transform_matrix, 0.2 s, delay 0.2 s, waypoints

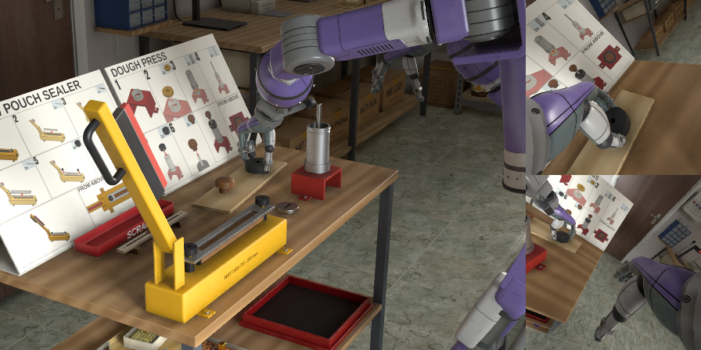R 372 -196 174, 0 0 -100, 100 0 0, 96, tips 15 -12 123, 21 106 124, 4 106 125, -13 107 122. L 586 62 26, 0 0 -100, -94 34 0, 50, tips 15 -15 124, 24 -80 125, 6 -80 125, -10 -40 62. Base. Camera -506 1616 737, 53 -77 -36, -82 -57 1
right matrix: 0.000 1.000 0.000 0.372 1.000 0.000 0.000 -0.196 0.000 0.000 -1.000 0.174; gripper: 0.096; thumb: 0.015 -0.012 0.123; index: 0.021 0.106 0.124; middle: 0.004 0.106 0.125; ring: -0.013 0.107 0.122
left matrix: -0.338 -0.941 -0.004 0.586 -0.941 0.338 -0.002 0.062 0.003 0.003 -1.000 0.026; gripper: 0.050; thumb: 0.015 -0.015 0.124; index: 0.024 -0.080 0.125; middle: 0.006 -0.080 0.125; ring: -0.010 -0.040 0.062
base: 0.000 0.000 0.000

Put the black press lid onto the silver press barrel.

left matrix: -0.346 -0.938 -0.004 0.584 -0.938 0.346 -0.002 0.062 0.004 0.003 -1.000 0.066; gripper: 0.035; thumb: 0.017 -0.048 0.116; index: 0.022 -0.064 0.123; middle: 0.006 -0.062 0.121; ring: -0.010 -0.041 0.057
